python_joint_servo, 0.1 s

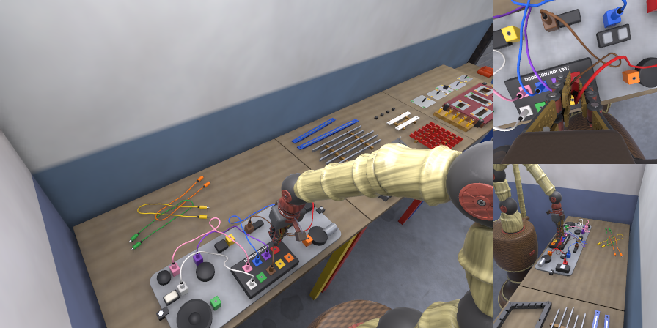R joints -13 -10 34 118 -3 32 14, 430 83 941, 11 0 -99, 2 -100 0, 12. Torso joints 176. Base. Camera 31 411 1755, 64 -31 -70, -38 -92 6
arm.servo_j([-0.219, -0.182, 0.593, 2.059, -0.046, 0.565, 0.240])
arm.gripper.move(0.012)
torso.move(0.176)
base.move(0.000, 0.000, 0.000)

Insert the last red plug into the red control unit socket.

arm.servo_j([-0.207, -0.109, 0.582, 2.001, -0.015, 0.645, 0.203])
arm.gripper.move(0.007)
